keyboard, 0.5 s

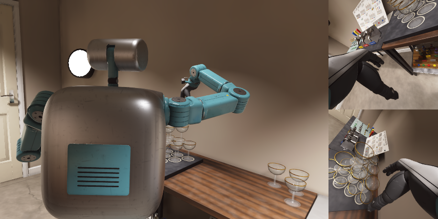R 130 182 1290, 1 100 2, -32 -2 95, 96, tips 15 -9 124, 21 103 125, 4 103 125. L -309 463 1102, 0 100 0, 4 0 -100, 88, tips 15 5 124, 21 -98 125, 4 -98 125. Base. Camera 555, 1 16 99, 100 -4 0

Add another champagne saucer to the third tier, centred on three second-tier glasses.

R> d107 f11 s44 e14
